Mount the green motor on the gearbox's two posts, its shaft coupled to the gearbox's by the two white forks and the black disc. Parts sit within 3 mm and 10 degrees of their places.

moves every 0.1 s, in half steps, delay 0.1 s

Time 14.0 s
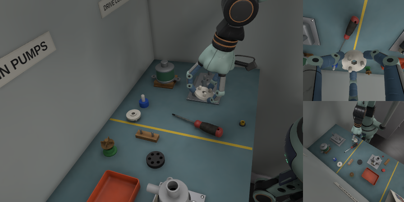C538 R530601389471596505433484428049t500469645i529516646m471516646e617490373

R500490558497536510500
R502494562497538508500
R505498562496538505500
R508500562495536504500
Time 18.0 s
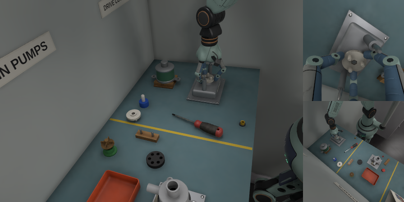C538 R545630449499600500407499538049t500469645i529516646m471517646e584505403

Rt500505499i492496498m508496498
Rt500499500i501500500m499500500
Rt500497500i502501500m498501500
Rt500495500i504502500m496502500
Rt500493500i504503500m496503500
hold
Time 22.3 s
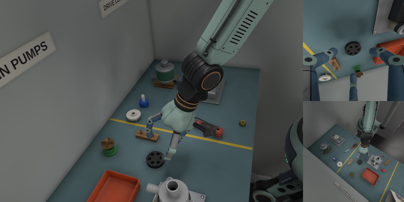C538 R497626361458591497422462450080t500452647i542524647m458524646e578501371

hold
R496502502501500496500
R492504501500500490500
R484508501501500483500
R477514500501500476500
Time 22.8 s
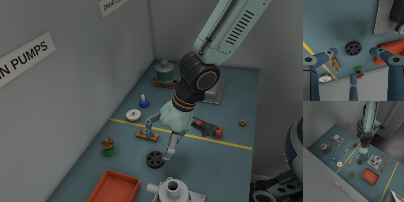C538 R496627361462593497420466450080t500452647i542524647m458524646e575503371

R472518501502500468500
R470522500502500464500
R473528499502500464500
R477534500503500467500t500501500i499500500m501500500
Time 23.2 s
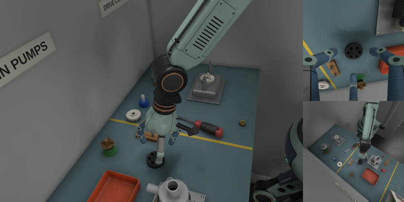C538 R491630361483599498415484450080t500452647i542524647m458524646e565509370

R487540500501500478500t500505499i494497499m506497499
R496542502t500501500i500500499m501500500
R502534501501500498500i500499500m500500501
R501524498i502501500
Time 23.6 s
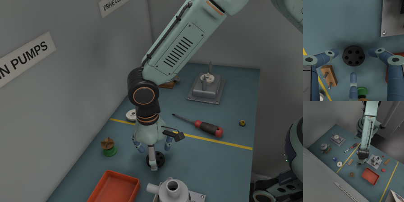C538 R489639361500600499414499450074t500455646i539523646m461523646e554519369

R498512499m499500500
hold
hold
Rt500506500i495497500m505497500
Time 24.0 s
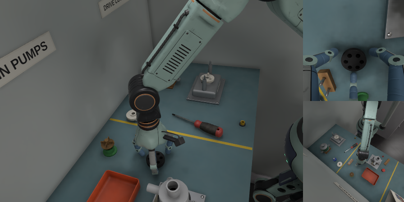C538 R489642361500600500414500450077t500454647i541523646m460523647e553521369

Rt500512500i490494500m510494500
Rt500512500i490494500m510494500
Rt500507500i490494500m510495500
Rt500506498i492495498m508495498
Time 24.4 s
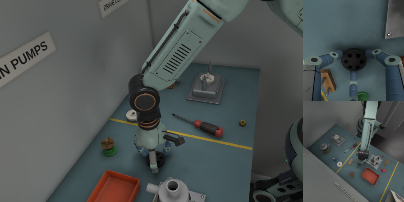C538 R489642361500600500414500450056t500465647i532518647m469518647e553521369

Rt500515495i482490493m518490493
Rt500523491i472484487m527485487
Rt500524491i472484486m528484486
hold
Rt500522491i472483486
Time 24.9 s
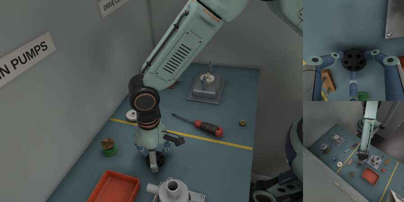C538 R489642361500600500414500450051t500467646i530517646m471517646e553521369

Ri473483487
Rt500522492
hold
R500498500
R500490500
R500478500
R500458500t500521492m526485487
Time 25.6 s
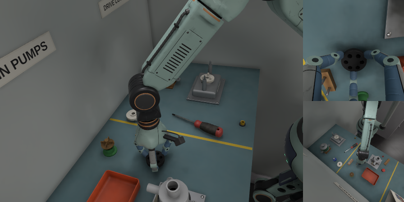C538 R489641361500600500414500450051t500467646i530517646m471517646e553521369

R502436501
R505416506499502504500
R509402512499504512500
R516400522499506522500
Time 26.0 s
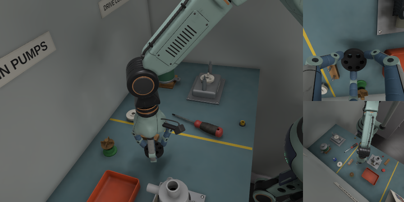C538 R489628362498600500413498450051t500467646i530517646m471517646e560514369

R523406533498508529500
R531420544500510533500
R539432555500514533500
R547448567501516528500
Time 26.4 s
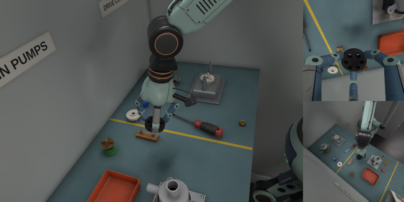C538 R493608369478597499413480456051t500467646i530517646m471517646e580500373

R553464576502520524500
R555478583502524514500
R557490587501524506500
R556496591500526500500
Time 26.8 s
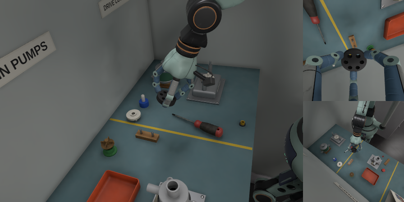C538 R504599385461592504412464468051t500467646i530517646m471517646e600493375

R556498591500528497500
R557500590500528497500
R556502588501528496500
R554500590497528490500
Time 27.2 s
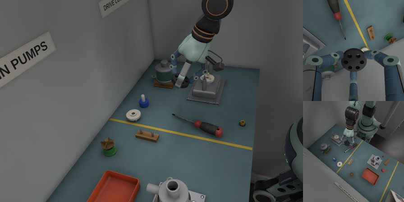C538 R516598405462592511408464487051t500467646i530517646m471517646e608491375

R554500587492530484500
R549500583489528479500
R544500577488524476500
R542504573487524475500
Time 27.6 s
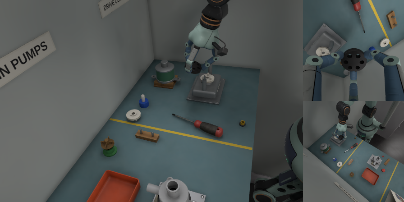C538 R529598424474596513404473508051t500467646i530517646m471517646e607492377

R542510573484524475500t500522492m526484487
R543518576483524477500
R543528576486524479500
R533542558491518485500
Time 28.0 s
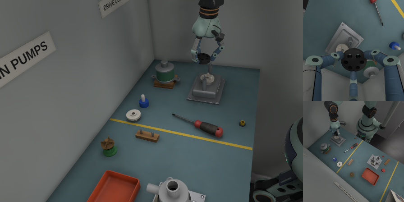C538 R539601440493600504404492528051t500467646i530517646m471516646e598495386

R524550538495512494500
R513540520
R505526506501502498500
R500512500
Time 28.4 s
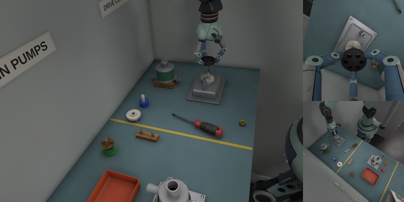C538 R544610450499600499407500537051t500467646i530517646m471516646e592499396

hold
hold
hold
R500506500
R500514500
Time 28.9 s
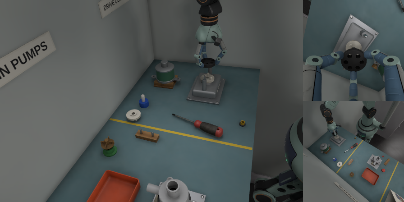C538 R544611450500600499407500538051t500467646i530517646m471516646e591499396

R501524498
R502534497
R500540497
R498540499
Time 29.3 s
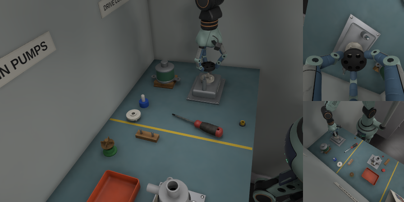C538 R545618449500600499407500538051t500467646i530517646m471516646e589501399

R500532500
R501522498
R501514498
R500510500
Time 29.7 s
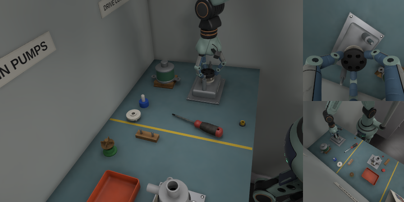C538 R545624449500600499407500538051t500467646i530517646m471516646e586503401

R499510502
R500510500
R500508500
R500508500
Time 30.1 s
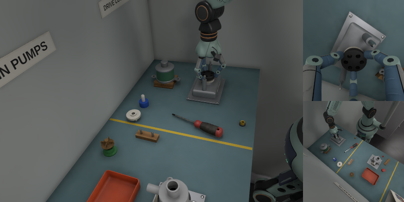C538 R545626449500600499407500538051t500467646i530517646m471516646e586504402

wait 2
Rt500516494i480486491m520488492
Rt500506499i493495498m507496498
Rt500499500i501501500m499500500
Rt500497500i502502500m497502500
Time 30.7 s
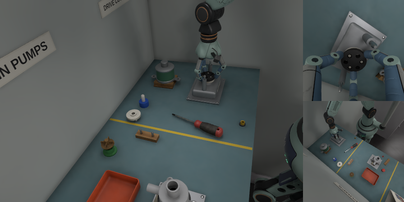C538 R545627449500600499407500538052t500466646i531517646m471517646e585504402

Rt500496500i504503500m496502500
Rt500494500i505503500m494503500
Ri503502500m496503500
hold
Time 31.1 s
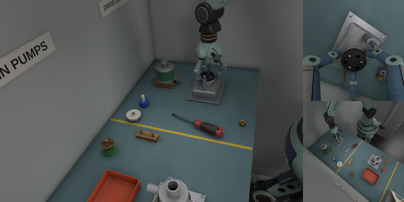C538 R545627449500600499407500538063t500461646i535520646m466520646e585504402

Rt500494500i505503500m495503500
R500490500t500493500i506504500m494503500
R500478500
R500458500
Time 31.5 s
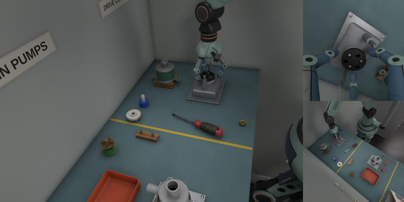C538 R545625449500600499407500538077t500453646i540524646m460523646e586503401

R498438499
R491420495500496500500
R480410490502492501500
R458426475507484508500
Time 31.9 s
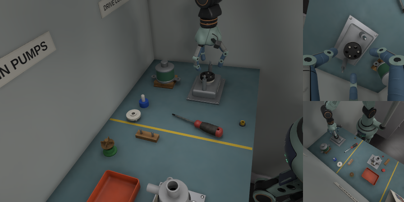C538 R542608448499600500406499535079t500452646i541524646m459523646e592499394

R440444464510476513500
R434466462513474515500
R435480463517474518500
R438490462517474521500
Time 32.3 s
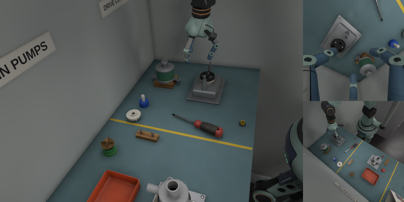C538 R530600441490599508402488519079t500452646i541524646m459523646e595496388

R438494462516474522500
R438498462516474522500
R436502461517474521500
R427502457514472518500
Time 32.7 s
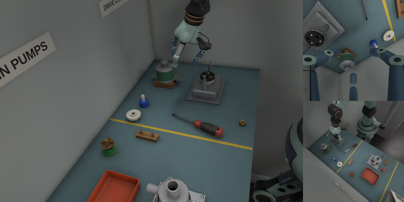C538 R516599433472594517404472497079t500452646i541524646m459523646e597495383

R418502452510470513500
R411506452508468509500
R409514450506468505500
R414528451505470504500
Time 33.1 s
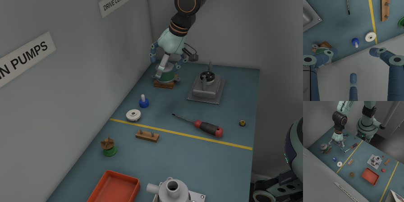C538 R495600421460590516411466470079t500452646i541524646m459523646e589497383

R417542454506472502500
R429562461506476502500
R446576469504480501500
R466576482504486501500
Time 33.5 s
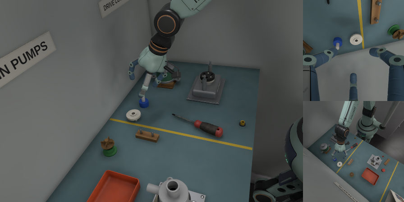C538 R481610413457589512418467454079t500452646i541524646m459523646e577503385

R485568491504492501500
R494550495503496500500
R498530499500498500500
R502514501
